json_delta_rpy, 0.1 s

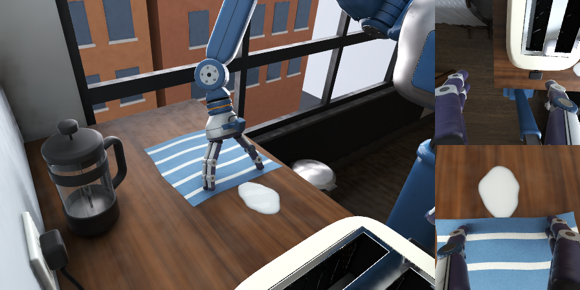R 531 -229 17, 4 49 -87, 100 -1 4, 126, tips 0 -76 145, 12 74 147, -12 74 147. L 545 225 232, 0 0 -100, 0 -100 0, 126, tips 0 75 145, 12 -74 147, -12 -74 147. Camera 881 207 476, -47 -68 -56, -83 55 2

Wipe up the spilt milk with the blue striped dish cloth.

{"right": {"position": {"x": -0.8, "y": 9.2, "z": 0.0}, "grip": 0.94}}
